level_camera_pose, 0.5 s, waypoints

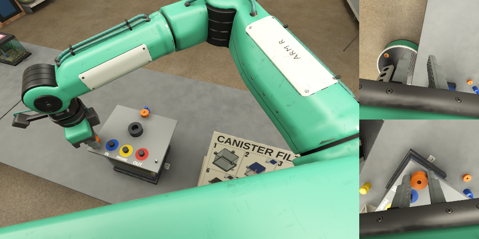R -245 437 223, 0 100 0, -47 0 88, 27. L -557 318 172, 0 100 -1, 30 1 95, 28. Base. Camera 635, 0 83 56, 100 0 0
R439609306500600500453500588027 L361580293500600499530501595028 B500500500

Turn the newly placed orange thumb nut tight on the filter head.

R439609306501600500558500581018
